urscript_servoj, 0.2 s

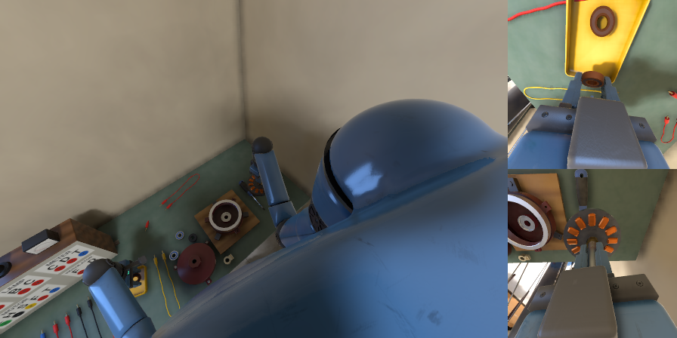R joints 22 5 106 0 -110 -33, 431 -357 194, 0 0 -100, 19 -98 0, 16. L joints 11 2 85 0 -87 61, 438 284 63, -1 -1 -100, 95 -30 0, 39. Torso joints 817. Base. Camera 88 -46 951, 44 -35 -83, -62 -78 0
servoj([0.3856, 0.0822, 1.8432, 0.0036, -1.9272, -0.5757]) # right
rq_move(211) # right
servoj([0.1958, 0.0356, 1.4830, 0.0063, -1.5242, 1.0684]) # left
rq_move(150) # left
set_torso([0.817])
set_base([0.000, 0.000, 0.0000])

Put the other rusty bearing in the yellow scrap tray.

servoj([0.3846, 0.0817, 1.8579, 0.0035, -1.9396, -0.5747]) # right
rq_move(233) # right
servoj([0.3340, 0.1279, 1.3439, 0.1596, -1.5920, 0.9239]) # left
rq_move(173) # left
set_base([0.000, 0.000, 0.0003])
